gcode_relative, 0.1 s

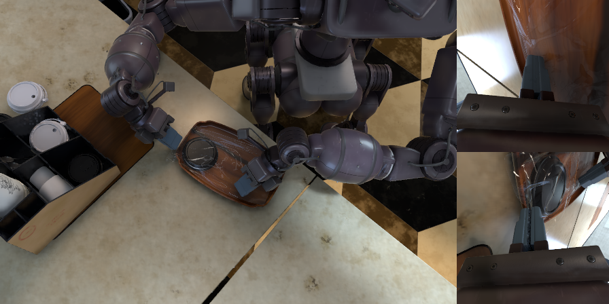R 472 -506 801, 34 66 -67, 30 60 74, 2. L 597 -340 784, 31 -63 -72, -33 63 -70, 0. Camera 901 -450 1760, -38 8 -92, 6 100 6

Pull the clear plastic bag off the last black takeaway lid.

T1 G91 G1 X0.0 Y0.0 Z0.0 A0.0 B0.0 C0.0 S0.2
T2 G91 G1 X2.0 Y-3.7 Z-1.0
